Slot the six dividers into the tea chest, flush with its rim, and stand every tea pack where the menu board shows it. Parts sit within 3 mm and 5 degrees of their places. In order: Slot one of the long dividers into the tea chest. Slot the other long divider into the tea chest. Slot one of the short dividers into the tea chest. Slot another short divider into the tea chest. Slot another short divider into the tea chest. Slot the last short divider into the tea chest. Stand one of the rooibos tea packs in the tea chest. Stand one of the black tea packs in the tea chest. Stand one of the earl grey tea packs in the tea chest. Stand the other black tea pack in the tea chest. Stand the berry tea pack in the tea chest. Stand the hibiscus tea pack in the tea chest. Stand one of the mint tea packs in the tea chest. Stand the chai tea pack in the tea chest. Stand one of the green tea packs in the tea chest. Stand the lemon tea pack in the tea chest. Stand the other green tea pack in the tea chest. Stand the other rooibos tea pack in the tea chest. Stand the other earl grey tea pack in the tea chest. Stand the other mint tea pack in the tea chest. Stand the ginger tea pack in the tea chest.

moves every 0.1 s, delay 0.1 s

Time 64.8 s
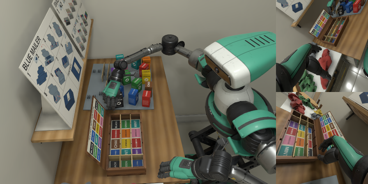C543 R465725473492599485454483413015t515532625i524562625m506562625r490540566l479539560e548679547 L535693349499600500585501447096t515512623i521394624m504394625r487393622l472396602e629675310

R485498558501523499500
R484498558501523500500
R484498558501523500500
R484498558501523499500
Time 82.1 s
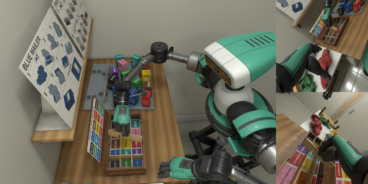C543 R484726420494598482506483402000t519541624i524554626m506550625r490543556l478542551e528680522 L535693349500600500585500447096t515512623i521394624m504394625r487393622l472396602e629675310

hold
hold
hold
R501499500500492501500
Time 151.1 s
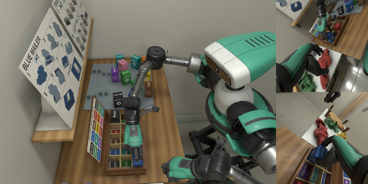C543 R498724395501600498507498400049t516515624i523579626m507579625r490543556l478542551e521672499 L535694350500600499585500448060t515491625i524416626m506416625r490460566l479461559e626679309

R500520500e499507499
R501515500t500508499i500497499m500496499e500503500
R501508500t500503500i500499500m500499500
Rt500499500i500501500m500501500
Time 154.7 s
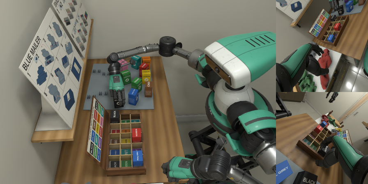C543 R475722482503599486520485403056t515512624i524582625m506582625r490540566l479539559e542681542 L535694350500600499585500448060t515491625i524416626m506416625r490460566l479461559e626679309

R487508543500499499500e498499498
R491508530
R494509518
R497505508
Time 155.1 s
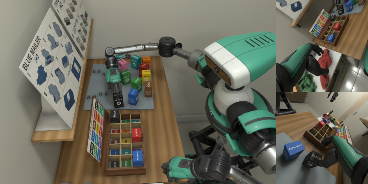C543 R470725496504599485521485403056t515512624i524582625m506582625r490540566l479539559e541681541 L535694350500600499585500448060t515491625i524416626m506416625r490460566l479461559e626679309

hold
hold
hold
R500500500
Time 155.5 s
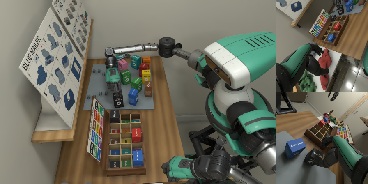C543 R470726497504599486521485403056t515512624i524582625m506582625r490540566l479539559e541681541 L535694350500600499585500448060t515491625i524416626m506416625r490460566l479461559e626679309

hold
R500501500
hold
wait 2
R500503500500500501500
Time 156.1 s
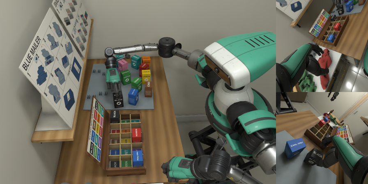C543 R470726497504599486521485403056t515512624i524582625m506582625r490540566l479539559e541681541 L535694350500600499585500448060t515491625i524416626m506416625r490460566l479461559e626679309

R500508500500501501500
R501514501
R501516501t500503500i500497500m500497500
R500513501i500499500m500499500
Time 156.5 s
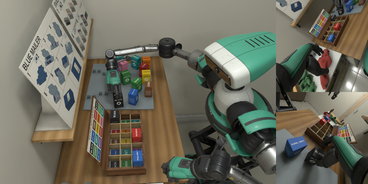C543 R470732497504599486520485403055t515512624i524582625m506582625r490540566l479539559e541683541 L535694350500600499585500448060t515491625i524416626m506416625r490460566l479461559e626679309

R499507500t501508500i500496500m500497500r500500498l500500498
R500503500t500501500i500499500m500499500r500499500l500500501
Rt500504500i500497500m500497500r500500499l500501500
Rt500501500r500500501l500500501
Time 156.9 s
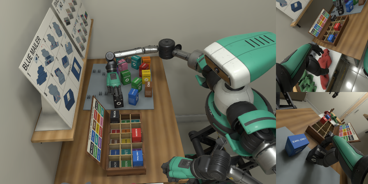C543 R470734497503599486520485403047t515516625i524579625m506579625r490540565l479539559e541684541 L535694350500600499585500448060t515491625i524416626m506416625r490460566l479461559e626679309

Rt500504500i500495500m500495500
R500500500t500504500i500495500m500495500
Rt500501500i500495500m500495500
Rt500503500i500499500m500499500
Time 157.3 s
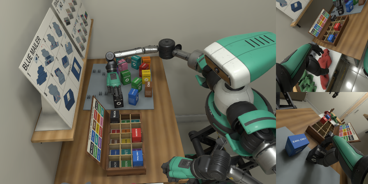C543 R470734497503599486520485403042t515518625i524574626m506574625r490540566l479539560e541684541 L535694350500600499585500448060t515491625i524416626m506416625r490460566l479461559e626679309

Rt500508498i500498499m500499499r500500498l500500499
Rt501512498i500497499m500497499r500500497l501500497
Ri499496499r500500497
Ri499494500m500494499r500500497l501501497
Rr500500497
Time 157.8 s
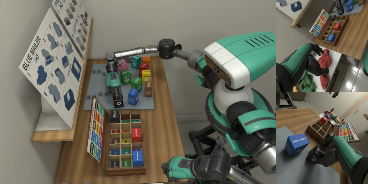C543 R470734497503599486520485403040t515520624i524575625m506575625r490540563l479539557e541684541 L535694350500600499585500448060t515491625i524416626m506416625r490460566l479461559e626679309

Ri500494499m500495499r500500497l500500498
R500498500r500500497l500500498
R501491499500501500500
R501482497500503500500r500501497l500501498
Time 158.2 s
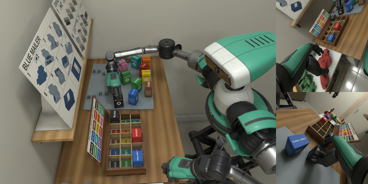C543 R470733497503599486520485403040t515520624i524574625m506575625r490540559l479540554e541683541 L535694350500600499585500448060t515491625i524416626m506416625r490460566l479461559e626679309

R502470489500508500500
R504461479500513500500e511485511
R505457468500518500500r499501499l500501498
R506459460500522500500
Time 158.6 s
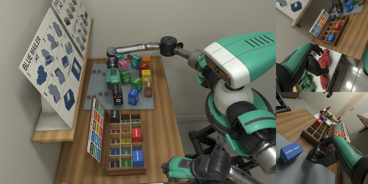C543 R471720490501599486506486401040t515520624i524574625m506575625r490541557l479541552e545678545 L535694350500600499585500448060t515491625i524416626m506416625r490460566l479461559e626679309

R505465453499525500500
R503472448499527500500r500502499
R502482443499529500500e498485497
R501490440499530501500
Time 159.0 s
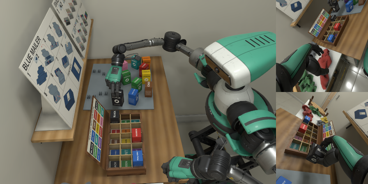C543 R472706470495599487469486406040t515520624i524574625m506575625r490542556l478542551e547673546 L535694350500600499585500448060t515491625i524416626m506416625r490460566l479461559e626679309

R500495439499530501500
R500500439499530500500
R500504439499531500500
R501506439500531501500
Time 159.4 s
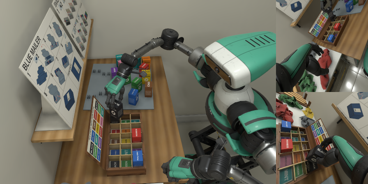C543 R472705444489599489432485429040t515520624i524574625m506575625r490543556l478542551e538666536 L535694350500600499585500448060t515491625i524416626m506416625r490460566l479461559e626679309

R501508439500530501500e468481442
R500510440500529501500e471484434
R499513441500527501500e475490426
R499514441500525501500e481497421
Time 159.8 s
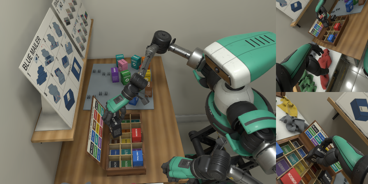C543 R472708418485599494408484463040t515520624i524574625m506575625r490543556l478542551e526659509 L535694350500600499585500448060t515491625i524416626m506416625r490460566l479461559e626678309

R499517446501522501500e488505424
R499517453501518501500e496507434
R500515467500512501500
R501513480500507501500
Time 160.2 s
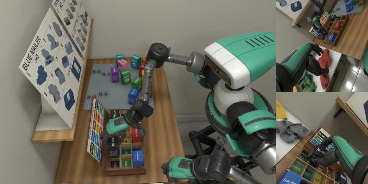C543 R471715397483598499402483491040t515520624i524574625m506575625r490543556l478542551e523661482 L535694350500600499585500448060t515491625i524416626m506416625r490460566l479461559e626679309

R500508492
hold
hold
hold
